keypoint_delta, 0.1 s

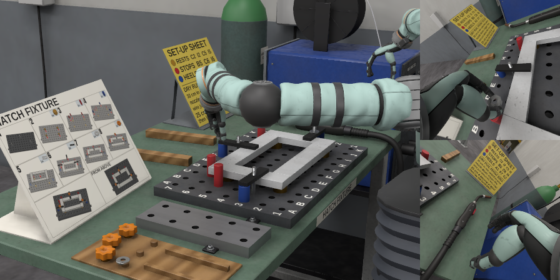R 544 437 1968, 0 100 0, -74 0 67, 64, tips 13 1 104, 18 78 105, 3 77 105. L 29 514 1580, 24 97 3, 33 -5 -94, 13, tips 12 -22 104, 12 -56 105, 6 -38 53. Base. Camera 623, 0 32 95, 100 0 0

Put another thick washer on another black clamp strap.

R500500500500500500500500500t500499500i500500500 L507504539515494519526492495t501489498i502510498m500500500 B500500500
